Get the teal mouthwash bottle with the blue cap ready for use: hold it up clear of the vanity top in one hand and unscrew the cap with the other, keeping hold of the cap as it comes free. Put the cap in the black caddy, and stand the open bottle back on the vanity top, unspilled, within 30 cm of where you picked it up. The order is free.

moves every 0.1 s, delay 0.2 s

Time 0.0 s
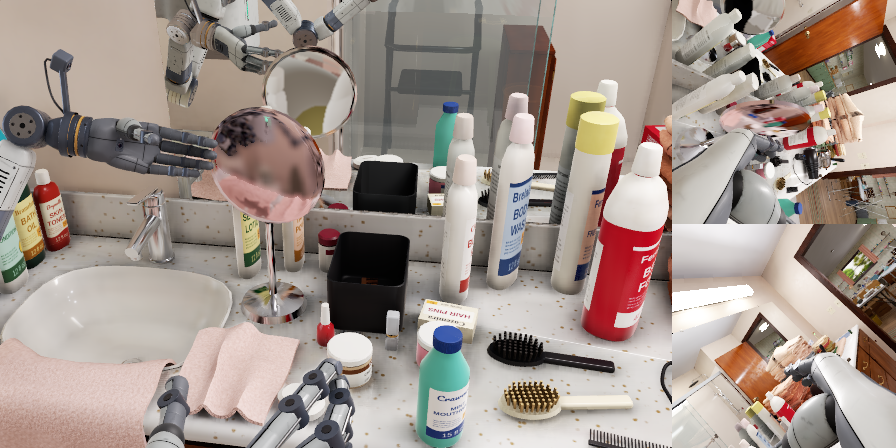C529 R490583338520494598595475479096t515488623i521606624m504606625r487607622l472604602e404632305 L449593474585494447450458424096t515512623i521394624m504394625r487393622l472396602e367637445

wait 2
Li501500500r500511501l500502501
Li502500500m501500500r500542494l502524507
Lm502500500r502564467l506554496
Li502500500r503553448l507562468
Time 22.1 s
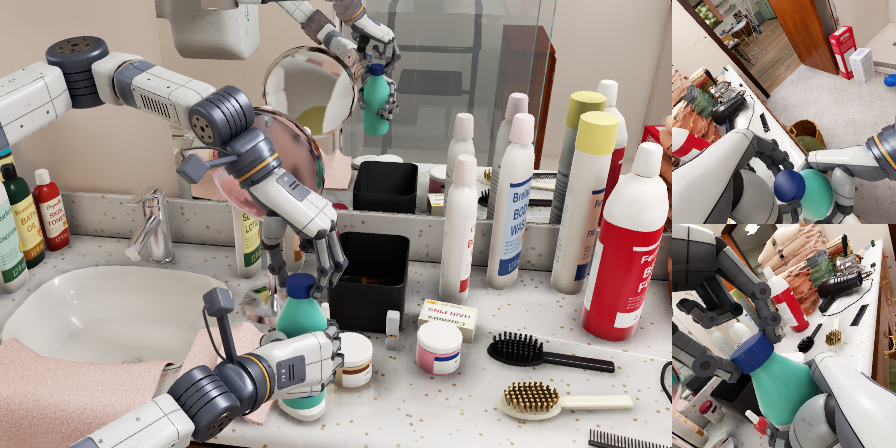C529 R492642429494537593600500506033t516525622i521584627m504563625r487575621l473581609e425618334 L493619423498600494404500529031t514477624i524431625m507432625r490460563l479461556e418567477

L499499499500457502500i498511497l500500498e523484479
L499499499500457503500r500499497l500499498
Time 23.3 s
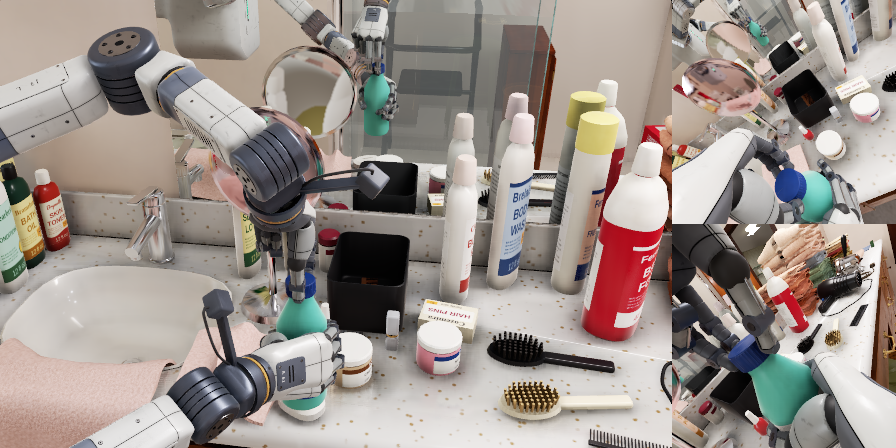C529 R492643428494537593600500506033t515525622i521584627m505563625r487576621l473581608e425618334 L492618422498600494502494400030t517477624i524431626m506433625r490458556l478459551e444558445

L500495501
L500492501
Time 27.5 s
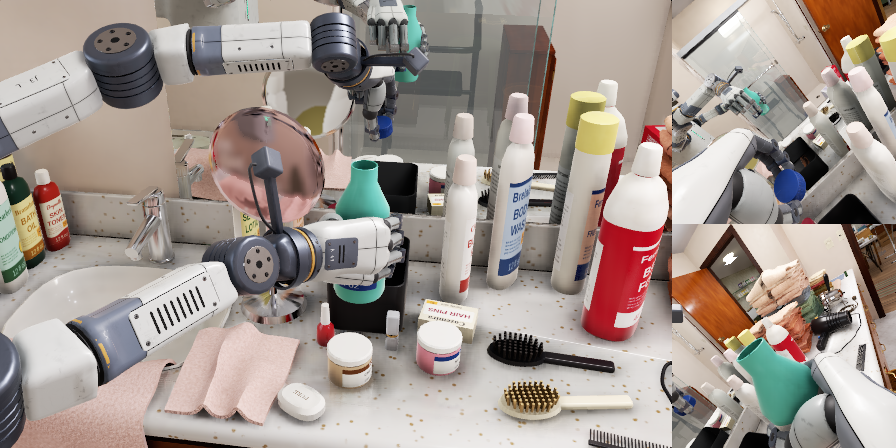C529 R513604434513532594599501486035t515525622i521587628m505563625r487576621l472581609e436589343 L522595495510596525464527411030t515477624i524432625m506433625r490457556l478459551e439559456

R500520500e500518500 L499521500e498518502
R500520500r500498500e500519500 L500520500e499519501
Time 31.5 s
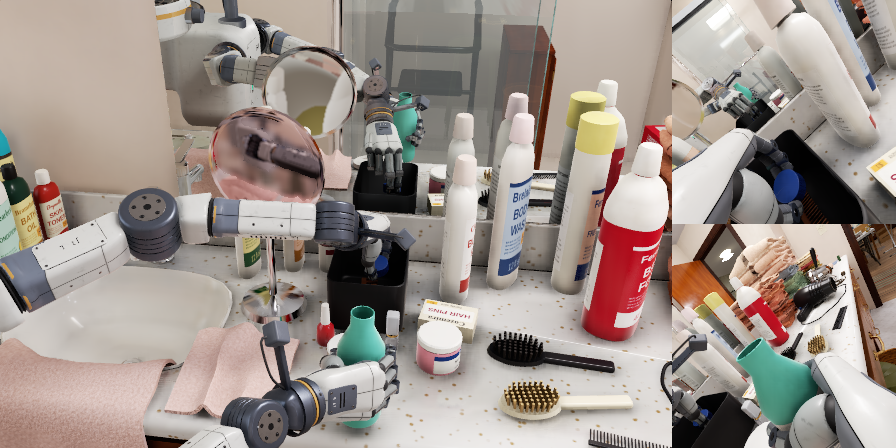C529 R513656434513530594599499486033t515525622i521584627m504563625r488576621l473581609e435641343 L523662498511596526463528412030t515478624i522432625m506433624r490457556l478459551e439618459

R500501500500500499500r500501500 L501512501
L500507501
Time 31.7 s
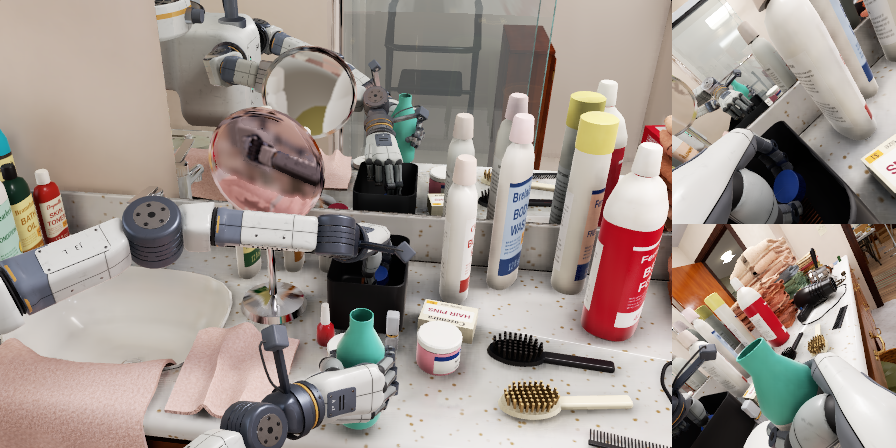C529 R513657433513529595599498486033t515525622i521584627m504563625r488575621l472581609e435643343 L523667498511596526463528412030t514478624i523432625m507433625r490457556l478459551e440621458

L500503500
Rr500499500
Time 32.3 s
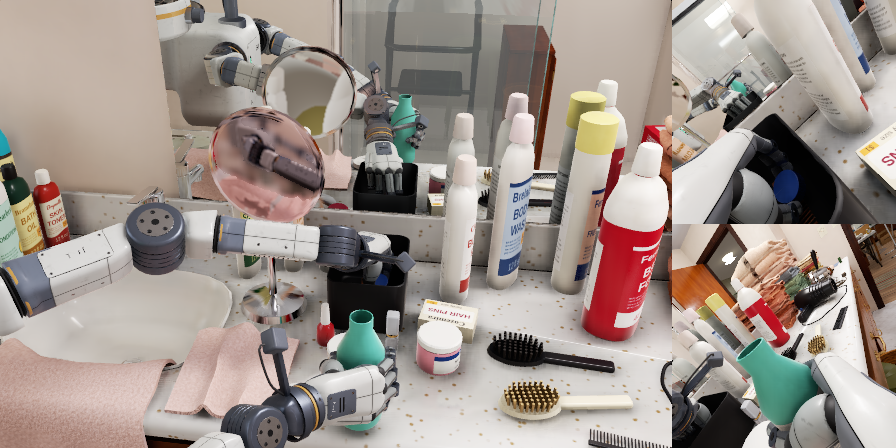C529 R513657433514529595599498486033t515525622i521584627m504563625r488575621l472581609e435643343 L523671499511596526463528412030t514478624i523432625m507433625r490457556l478459551e440622458

R500505500 Lt500502500i500498500m500498500
R500505499r500499500 Lt500504500i499496500m500496500
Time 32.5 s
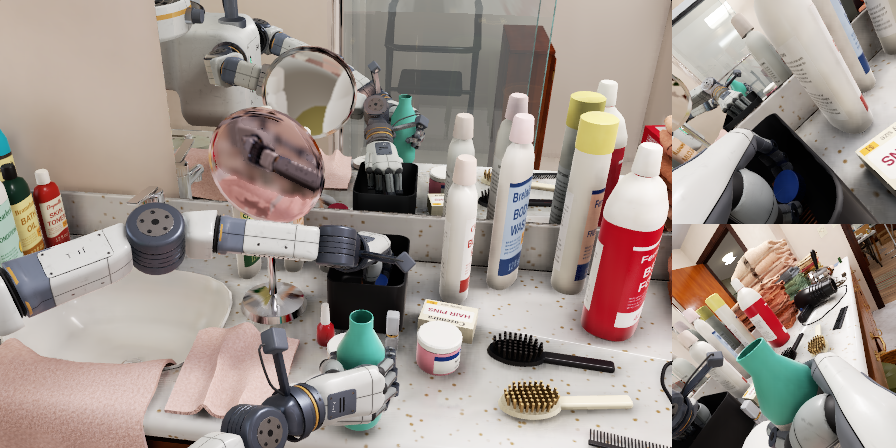C529 R513657433514529595599498486033t515525622i521584627m504563625r488575621l472581609e435643343 L523671499511596526463528412031t514478624i523432625m507433625r490457556l478459551e440622458

R500505499 L500500500t500507500i499492500m500491500r500501501l500501501
R500505500 Lt501508500i500491500m500490500r500501502l500501504
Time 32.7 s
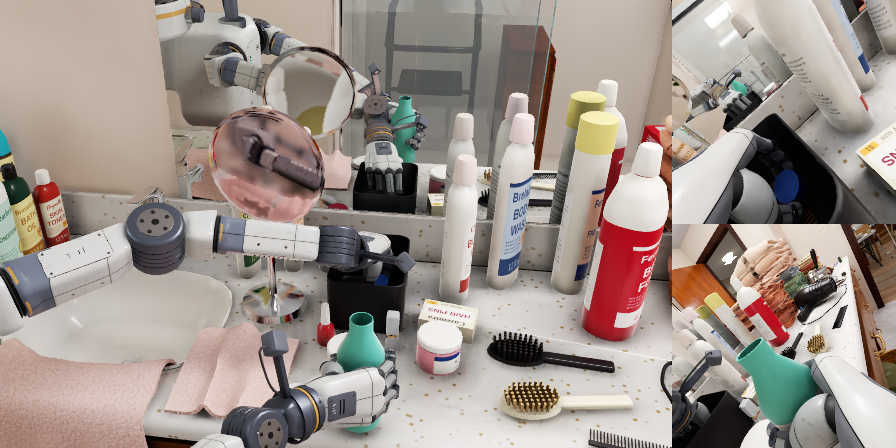C529 R513658434514529595599498486033t515525622i521584627m504563625r488576621l472581609e435644344 L523671499511596526463528412033t514479625i523431626m507432625r490457556l478459551e440622458

R500506500 Lt501504500r500502506l500501503
R500506500r500501500 Li501497500r500501504l501501506
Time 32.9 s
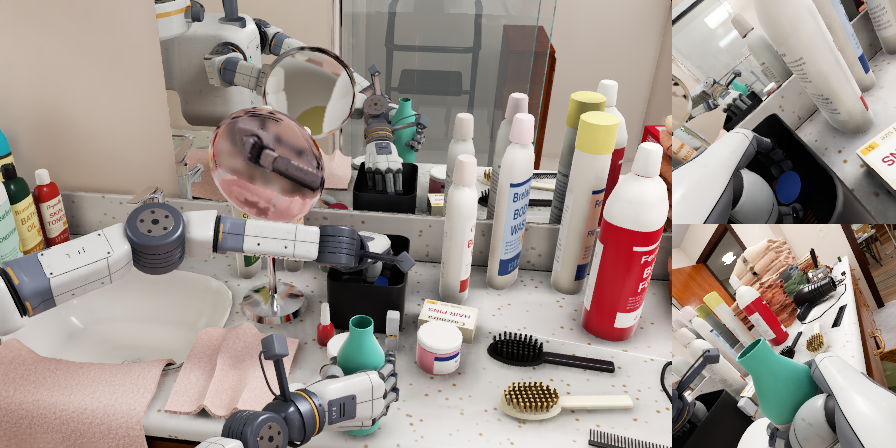C529 R513659433514529595599498486033t515525622i521584627m504563625r488575621l472581609e435644344 L523671499511596526463528412039t514482625i522427626m507428625r490457556l478459551e440622458

R500505500 Lt500499500r500502504
R500500500 Lm499500500r500502503l501501504
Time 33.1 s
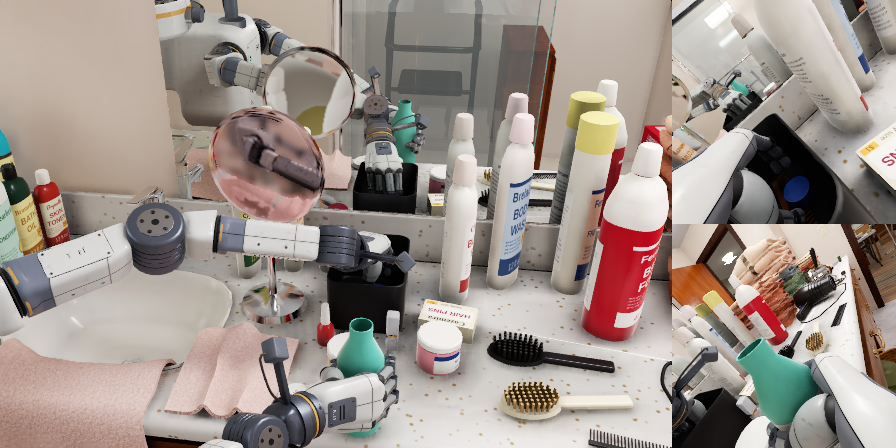C529 R513661433514529595599497486033t515525622i521584627m504563625r488575621l472581609e434645344 L523671499511596526463528412050t515486625i523422626m507422625r490459558l478460554e440622458

R500499500r500499500 Lr500501503
hold
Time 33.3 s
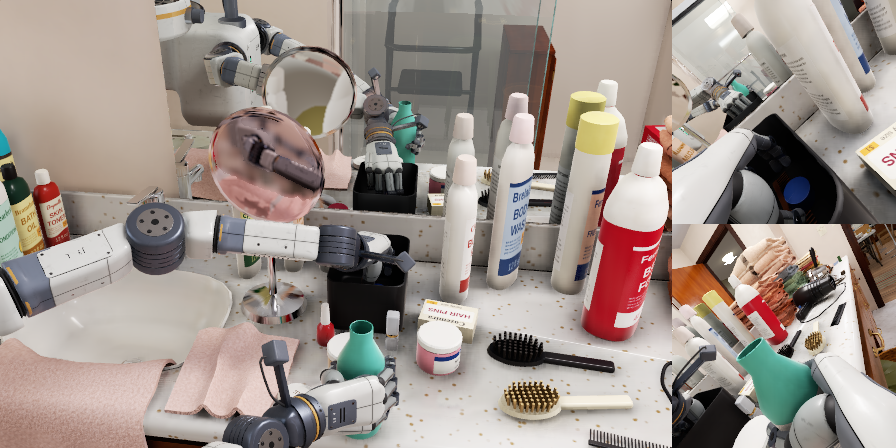C529 R513661433514529595599497486033t516525622i521584627m504563625r488576621l472581609e434645344 L523671499511596526463528412050t515486625i523421626m507421625r490460561l478460557e440622458

Lr500500502l500500501
Rr500501500 Lr500499502
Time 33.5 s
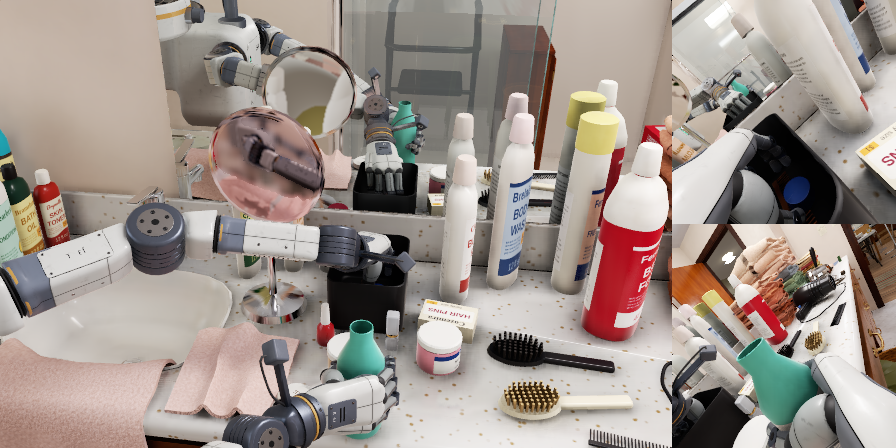C529 R513661433514529595599497486033t516525622i521584627m504563625r488576621l472581609e434645344 L523671499511596526463528412050t515486625i523421626m506421625r490461563l479461559e440622458

hold
R500500500t501527492i500492500m501488495l500496500
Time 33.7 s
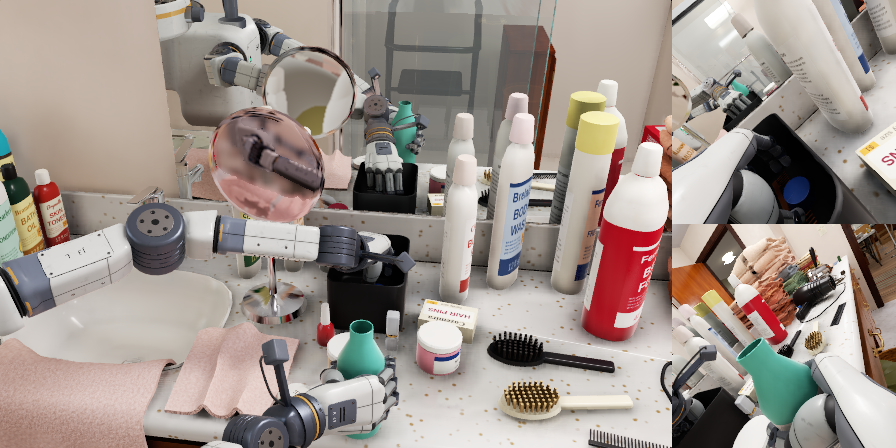C529 R513661433514529595599498486033t516525622i521584627m504563625r488575621l472581609e434645344 L523671499511596526463528412050t515486625i523421626m506421625r490461564l479461559e440622458

Rt500512497i500497500m500494498l500498500 L500497500
Rt500499500i500501500m500501500l500501500 L499493499
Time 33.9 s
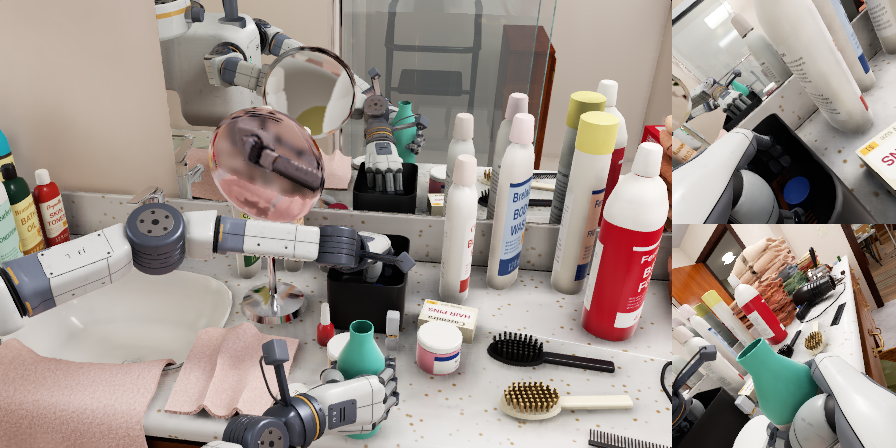C529 R513661433514529595599498486033t516525622i521584627m504563625r488576621l472581609e434645344 L523671499511596526463528412050t515486625i523421626m506421625r490460566l478461560e440622458

Rt500497500i500503501m500502500r500502500l500503500 L499485498
Rt500497500i500504501m500504500r500504500 L499479497
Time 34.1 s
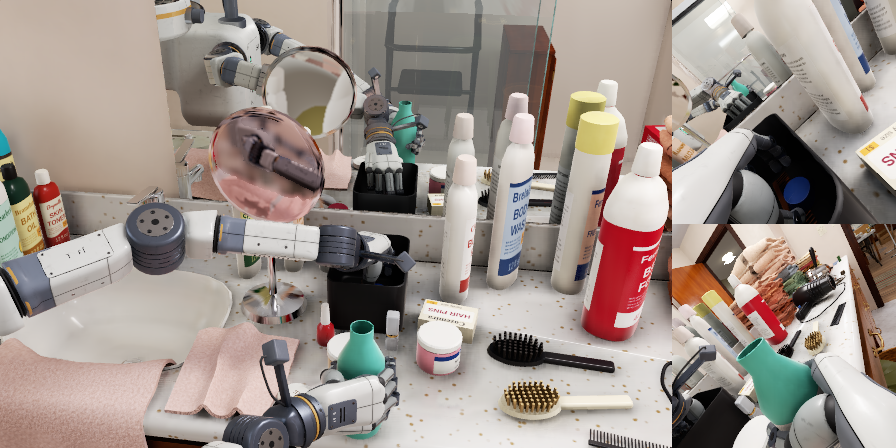C529 R513661433514529595599498486035t515524622i520585627m504563625r488576621l472581609e434645344 L523670499511596526463528412050t515486625i523421626m506421625r490460566l478461560e440622458

Rt500485501i500511499m500520499r500514500l500510499 L498472496
Rt500470501i501515497m500544498r500520500l500516496 L498467495
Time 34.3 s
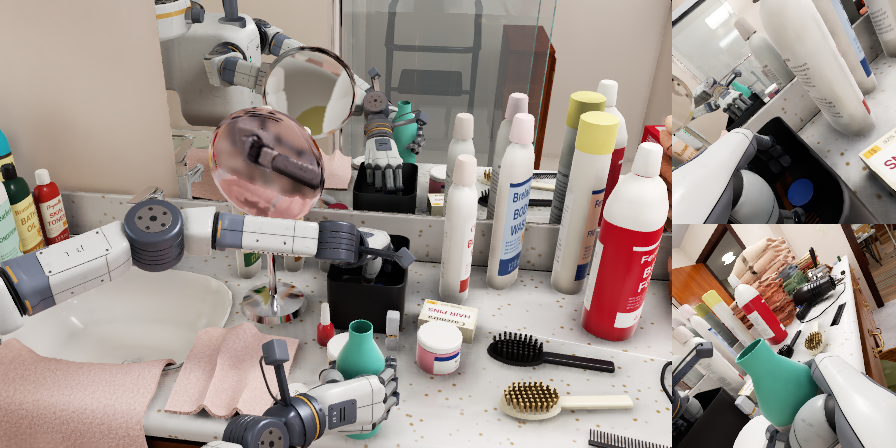C529 R513661433514529595599497486040t515521622i520587627m504564625r488576621l472583609e434645344 L523668498511596526463528412050t515486625i523421626m506421625r490460566l478461560e439621458

Rt501468499i501516495m500536499r500522500l500516495 L499464493
Rt500478498i501513495m500522499l500511495 L501463490
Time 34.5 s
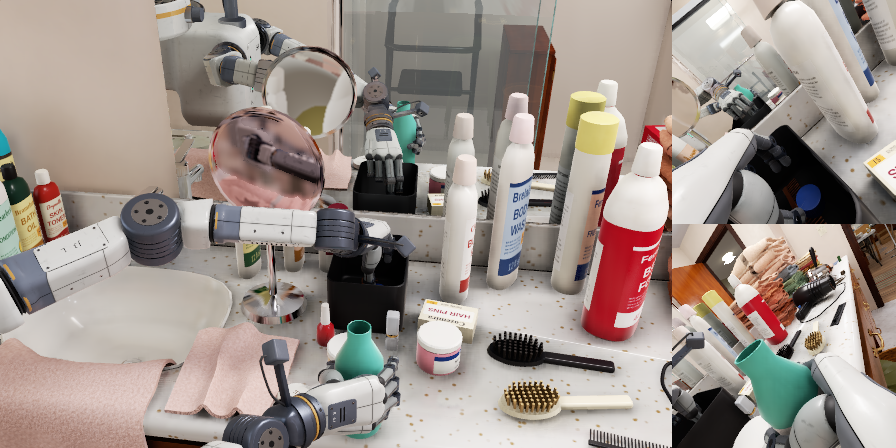C529 R513661433514529595599498486050t515516622i520592628m504570625r488581621l472586609e434645344 L523662498511596526463528412050t515486625i523421626m506421625r490460566l478461560e439618459

Rt500494499i500503499m500505500r500508500 L503464488
Rt500501501r500505500 L503466486
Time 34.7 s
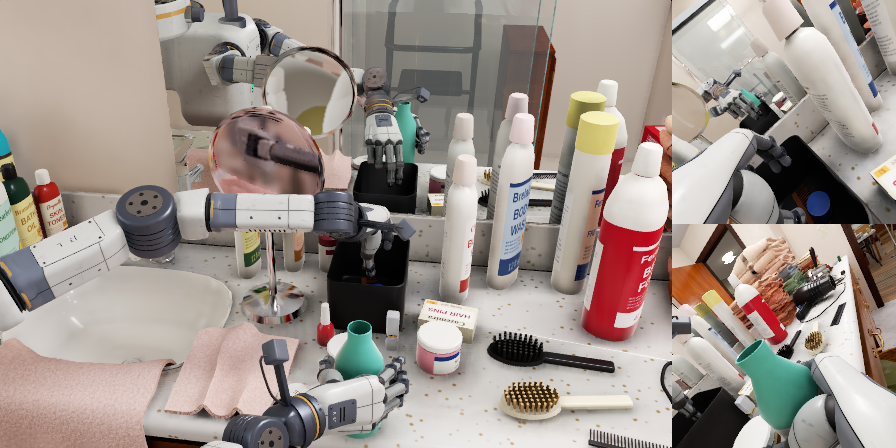C529 R513661433514529595599498486093t515494624i521604625m504601625r488596622l472598606e434645344 L522654496511596526463528412050t515486625i523421626m506421625r490460566l478461560e438615458

Rt500503501 L503472487
Ri499500500 L503478490
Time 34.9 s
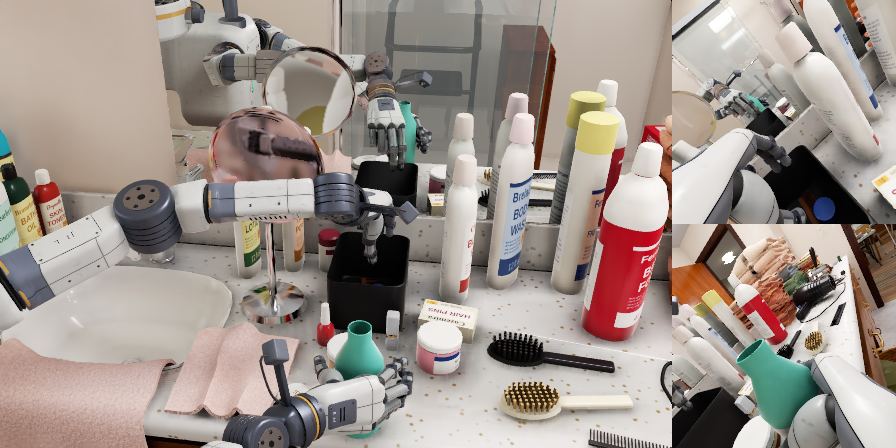C529 R513661433514529595599497486096t515486622i521606624m504606625r488603622l472603603e434645344 L523646494511596526463528412050t515486625i523421626m506421625r490460566l478461560e439612456

R501500500i500499500 L502488494
L501494497
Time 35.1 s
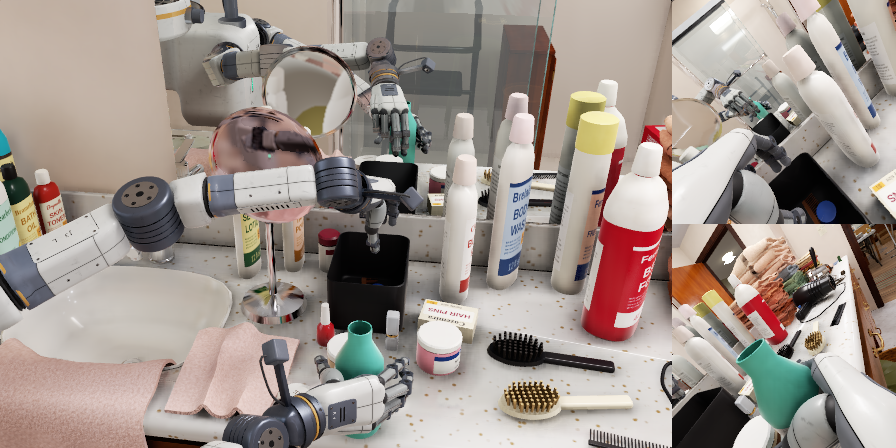C529 R513661433514529595599497486096t515487623i521606624m504606625r488606622l472604603e434645344 L524639491511596526463528412050t515486625i523421626m506421625r490460566l478461560e440610453

hold
hold
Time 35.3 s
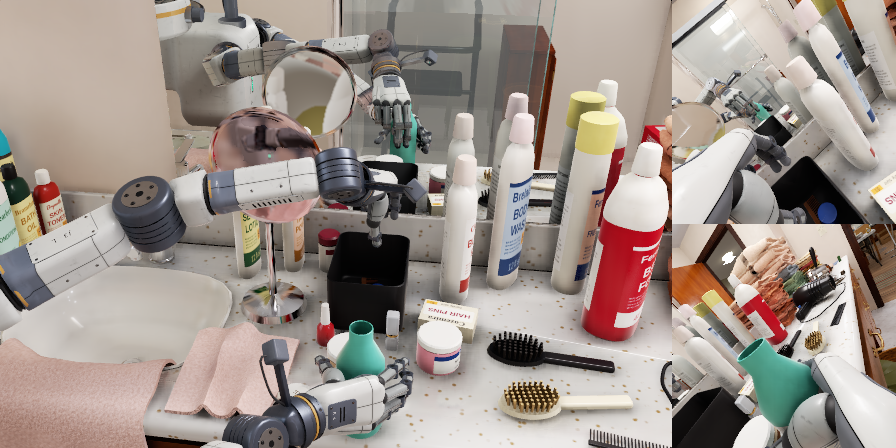C529 R513661433514529595599498486096t515488623i521606624m504606625r488606622l472604603e434645344 L524636489511596526463528412050t515486625i523421626m506421625r490460566l478461560e441609451

R500500496
R499499491
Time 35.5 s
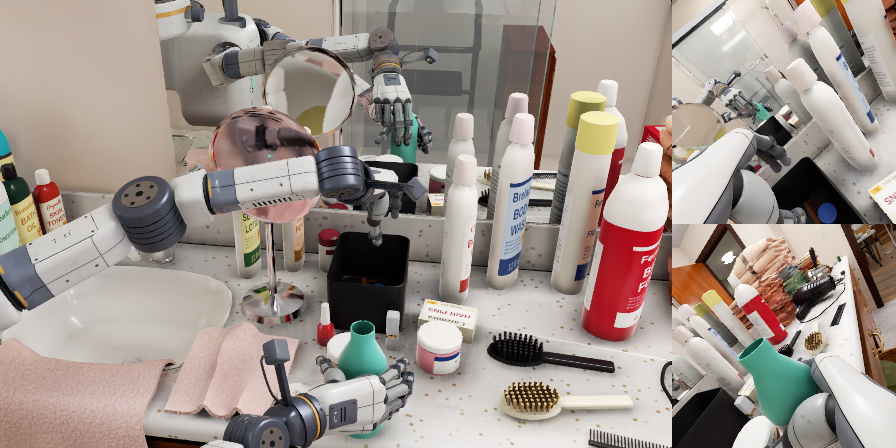C529 R514661433514529595599497486096t515488623i521606624m504606625r488606622l472604603e434645345 L524636489511596526463528412050t515486625i523421626m506421625r490460566l478461560e441609451

R498499484t500501500 L500500500
R496498479
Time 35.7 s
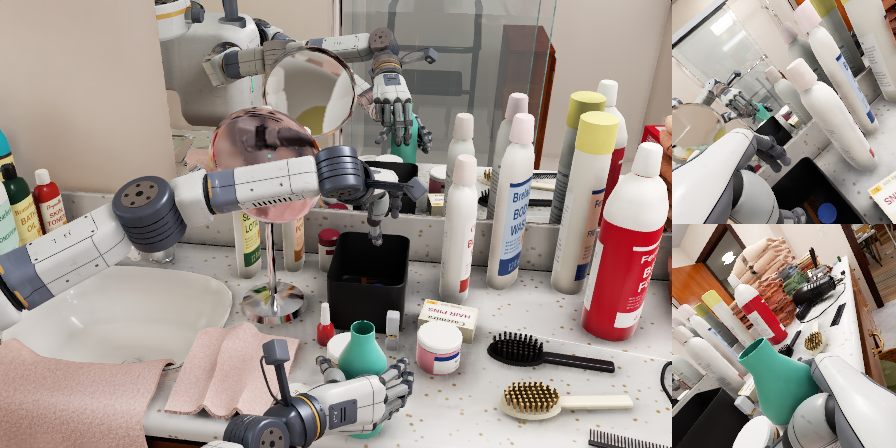C529 R514661433514529595599497486096t515488623i521606624m504606625r488606622l472604603e434645344 L524636489511596526463528412050t515486625i523421626m506421625r490460566l478461560e441609451

R495496473e502505465
R494494468e501502461
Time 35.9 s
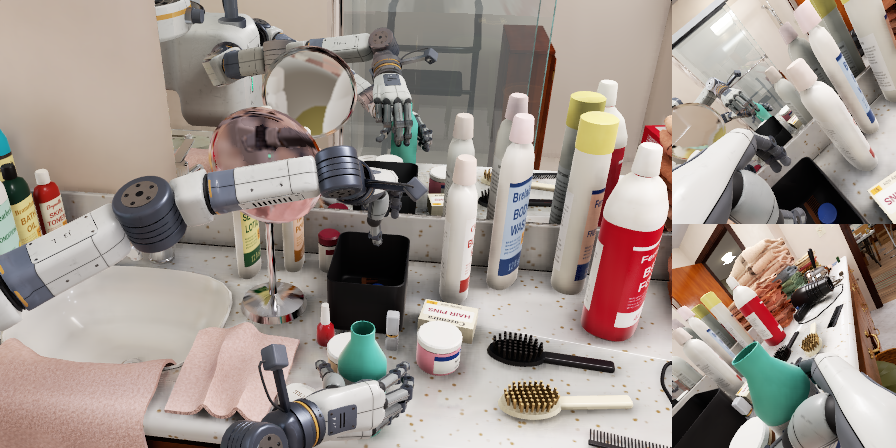C529 R513661430514529595599498486096t515489623i521606624m504606625r488606622l472604603e435647340 L524636489511596526463528412050t515486625i523421626m506421625r490460566l478461560e441609451

R494492466t500499500
R494489466
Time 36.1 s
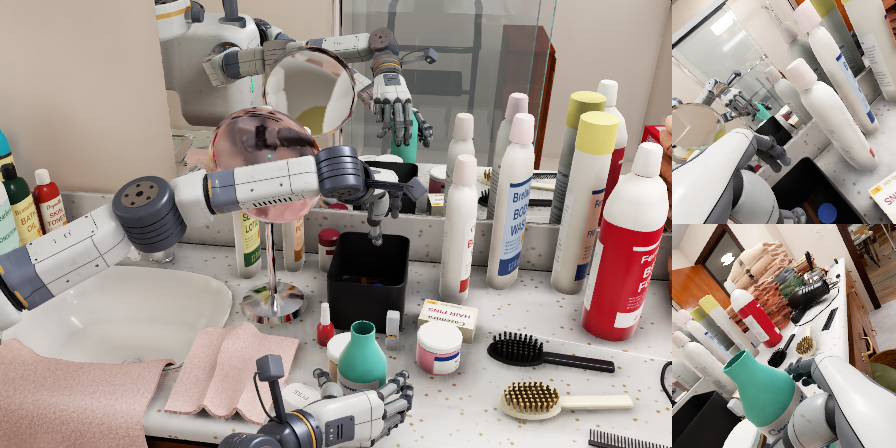C529 R512660424514529595599498486096t515489623i521606624m504606625r488606622l472604603e436648332 L524636489511596526463528412050t515486625i523421626m506421625r490460566l478461560e442609451

R494486469
R495485473
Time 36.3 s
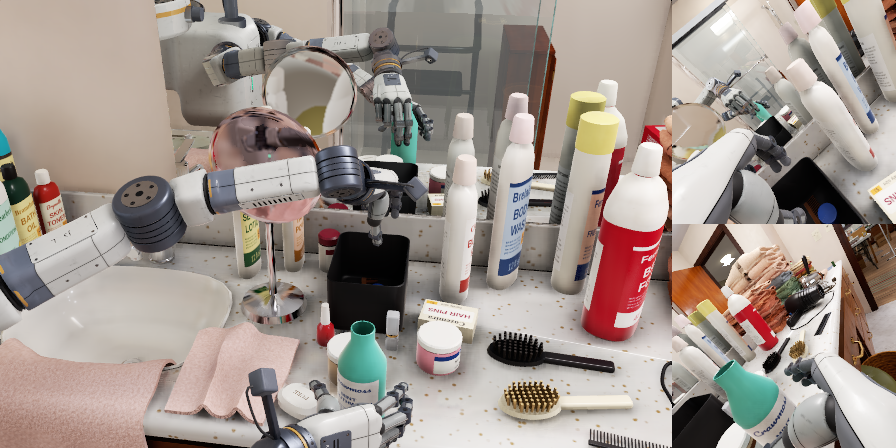C529 R511658416514529595599497486096t515489623i521606624m504606625r488606622l472604603e435648324 L524636489511596526463528412050t515486625i523421626m506421625r490460566l478461560e442609451

R496488480
R498492486
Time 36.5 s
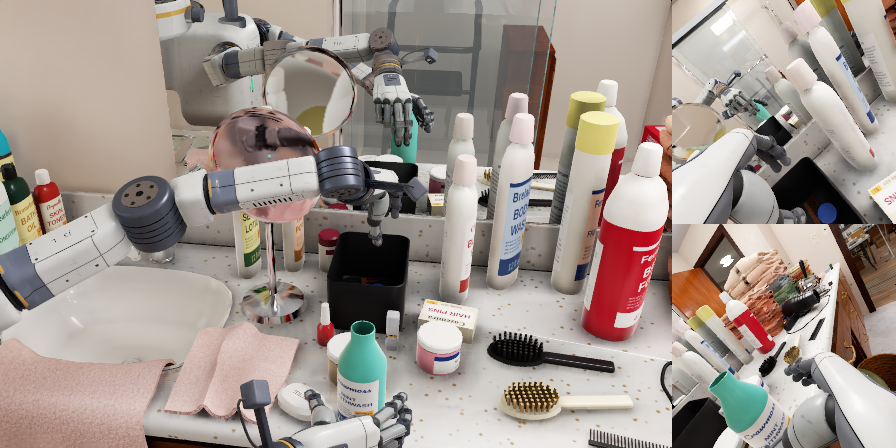C529 R510655409514529595599497486096t515488623i521606624m504606625r488606622l472604603e435647316 L524636489511596526463528412050t515486625i523421626m506421625r490460566l478461560e441609451

R499496493
R500498498
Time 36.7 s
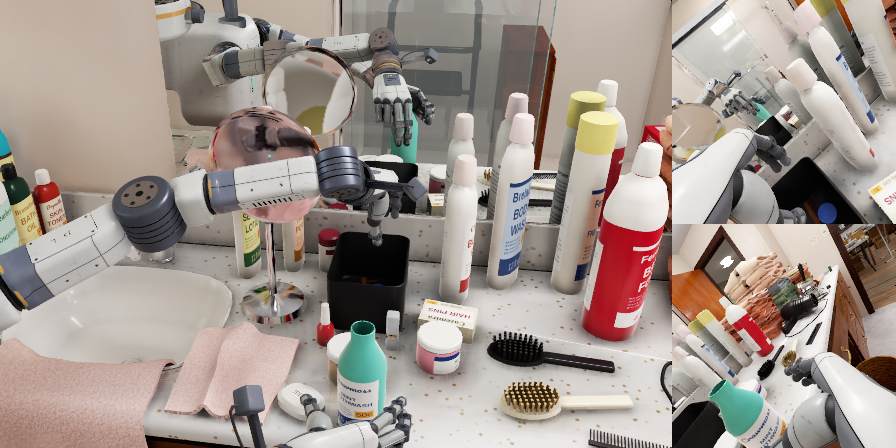C529 R509652404514529595599497486096t515488623i521606624m504606625r488606622l472604603e435645311 L524636489511596526463528412050t515486625i523421626m506421625r490460566l478461560e441609451

hold
R500500500
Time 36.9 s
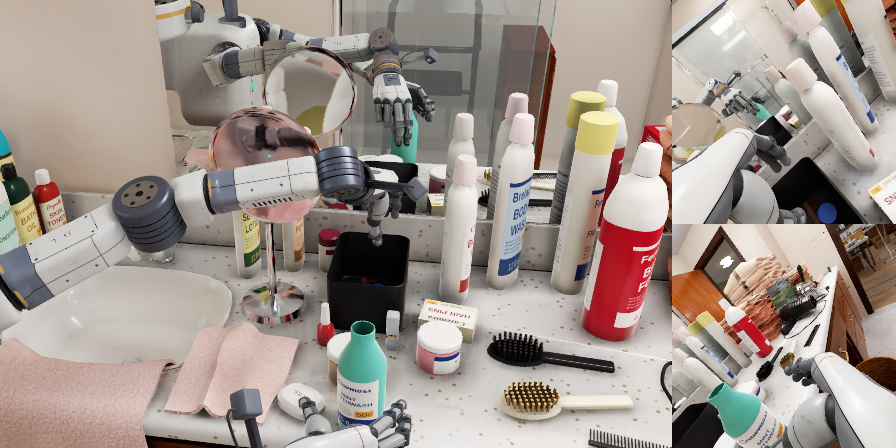C529 R509651402514529595599498486096t515488623i521606624m504606625r488606622l472604603e434644309 L524636489511596526463528412050t515486625i523421626m506421625r490460566l478461560e441609451

hold
hold
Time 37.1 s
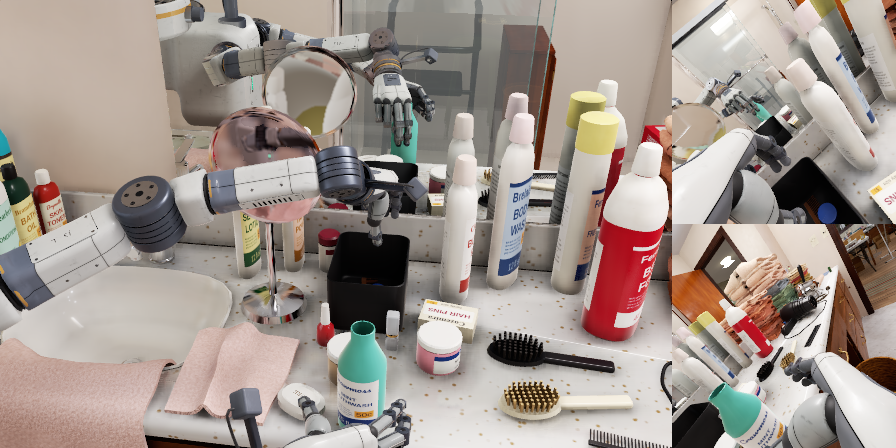C529 R509651402514529595599497486096t515488623i521606624m504606625r488606622l472604603e434644309 L524636489511596526463528412050t515486625i523421626m506421625r490460566l478461560e441609451

hold
hold
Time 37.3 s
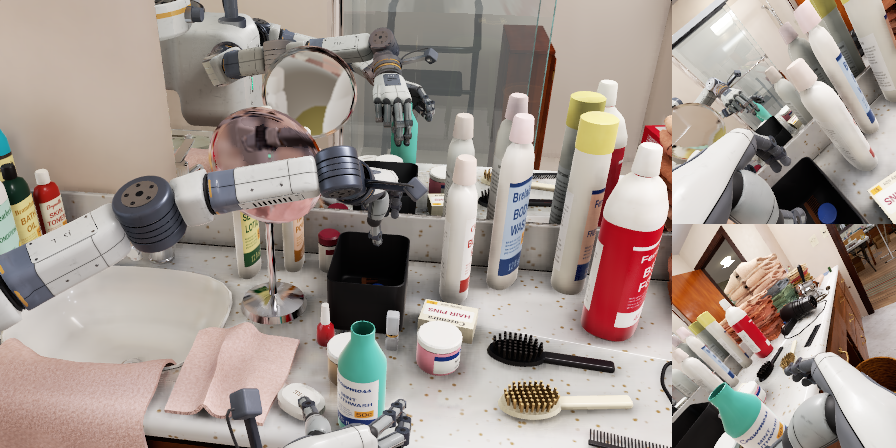C529 R509651402514529595599497486096t515488623i521606624m504606625r488606622l472604603e434644309 L524636489511596526463528412050t515486625i523421626m506421625r490460566l478461560e441609451

hold
hold
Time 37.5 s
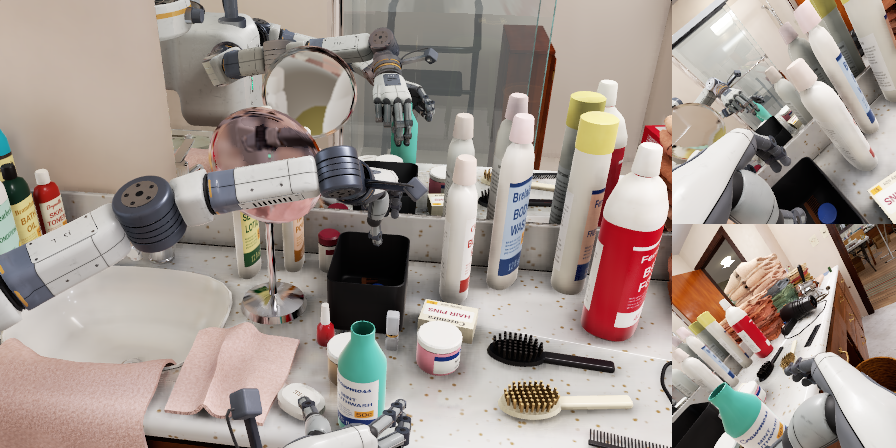C529 R509651402514529595599497486096t515488623i521606624m504606625r488606622l472604603e434644309 L524636489511596526463528412050t515486625i523421626m506421625r490460566l478461560e441609451

hold
hold
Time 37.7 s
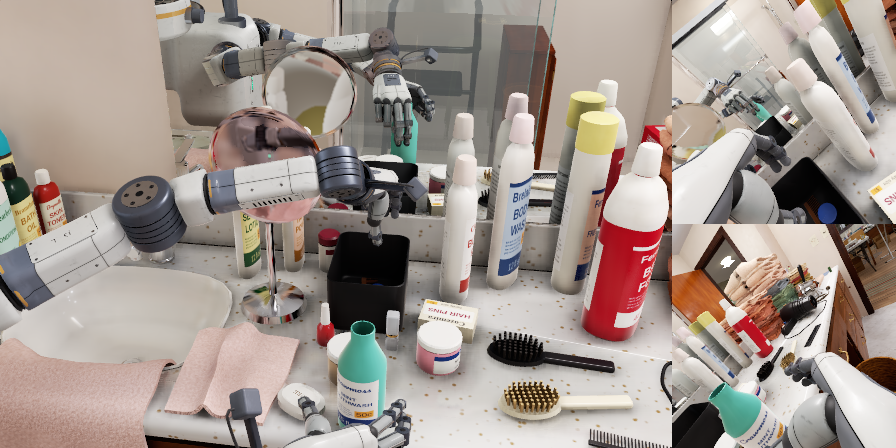C529 R509651402514529595599497486096t515488623i521606624m504606625r488606622l472604603e434644309 L524636489511596526463528412050t515486625i523421626m506421625r490460566l478461560e441609451

done
